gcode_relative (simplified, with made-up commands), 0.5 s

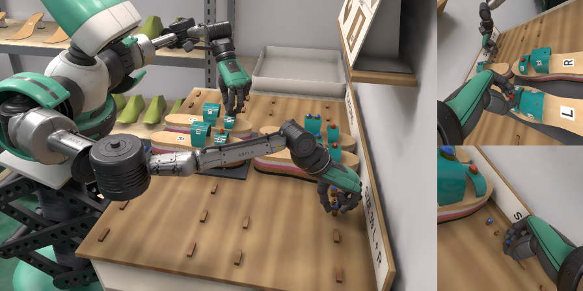R 783 -151 37, 5 1 -100, 94 34 5, 13, tips 15 32 124, 24 58 126, 6 62 125, -10 40 66, -22 39 59. L 491 120 121, 0 0 -100, -65 76 0, 7, tips 15 -35 123, 24 -56 125, 6 -58 124, -10 -43 56, -22 -42 51. Base. Camera 666 -846 581, -18 84 -51, 98 21 0

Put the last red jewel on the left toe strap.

T1 G91 G1 X0.0 Y0.0 Z0.0 A0.0 B0.0 C0.0 S0.0
T1 M100 (thumb) 1.0 5.8 -1.6
T1 M100 (index) -0.7 -3.8 -1.7
T1 M100 (middle) 0.0 -2.4 -0.6
T1 M100 (ring) 0.0 0.0 -2.2
T1 M100 (little) 0.8 1.0 -1.0
T2 G91 G1 X-0.1 Y-0.1 Z-1.6 A0.0 B0.0 C0.0 S0.0
